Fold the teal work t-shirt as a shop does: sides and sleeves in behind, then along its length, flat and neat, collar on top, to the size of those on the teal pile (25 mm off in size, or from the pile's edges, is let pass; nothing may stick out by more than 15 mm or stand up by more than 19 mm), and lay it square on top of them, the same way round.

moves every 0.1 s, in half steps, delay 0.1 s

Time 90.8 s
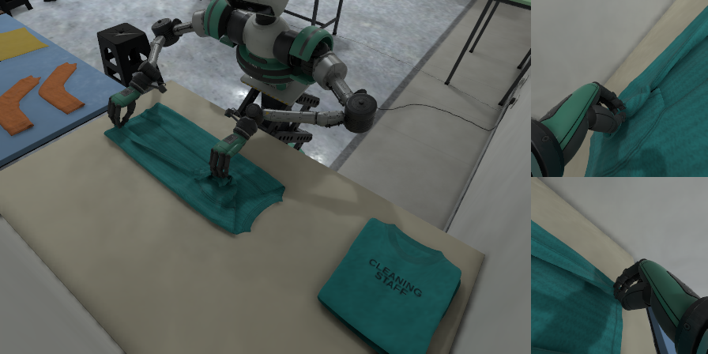C549 R371703489475591467444459428000t516546621i521559625m504555624r488552622l472554609e392671608 L467701430484591461566539564000t517455622i521441626m504444624r487448622l473446609e575654455

R500498500505500497500t500492501i500502499m500508500r500513500l499512501 L504500495509494506500t499506500i499498498m500493500r500489500l500491501
R500498500505500497500t499479503i500511500m500515501r500518501l500513500 L503498498509494503500t499521503i498489500m500487501r500485500l500484500
R500498500504500495500t499476503i500513500m500514501r500513500l501514499 L502500499509496503500t499524503i499487500m500486501l500489500
R501498502504500495500m500509501r500508500l500509499 L500498500508496502500m500491501r500491500l501493499
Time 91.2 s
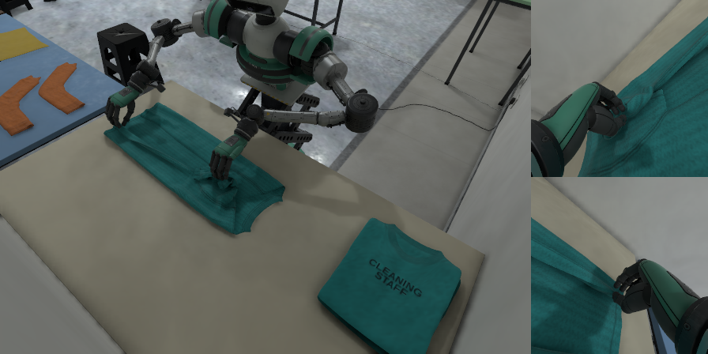C549 R371702489477593470443462427007t516540622i521561624m504562624r488563622l471564610e392671607 L468701430483592466562537569007t516460622i521439624m504437624r487439622l472437610e576654455

R501498502507500496500t500493501i500504501l501506500 L501498502510496501500t500508500i500496500m500497500r500494500l500494499
R502498503507500496500 L502496503510496501500t500501500
R504498502505500497500i500499500 L504498502510496501500
R502498503505500497500 L504498502509498499500l500499500
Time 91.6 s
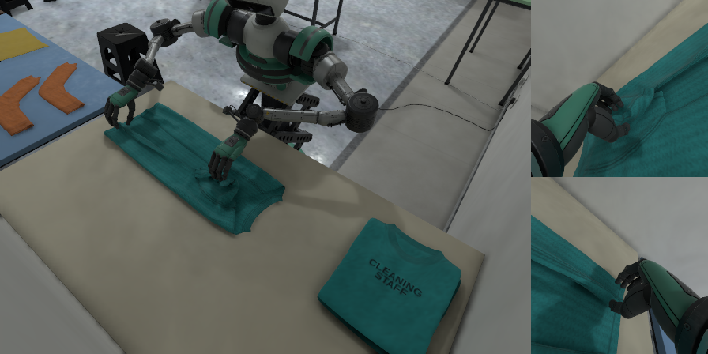C549 R371702490480595475442468425034t515523624i521571626m504570625r487571622l473573609e391670606 L468701430483595473560532574033t515478624i521429625m504429625r487429622l472427609e576653455

R503498505506500494500 L502496503508498497500
R503498505506500494500 L502496503506498498500
R502498503505500497500 L503496505506498498500
R502498503503500498500 L505496504506500498500
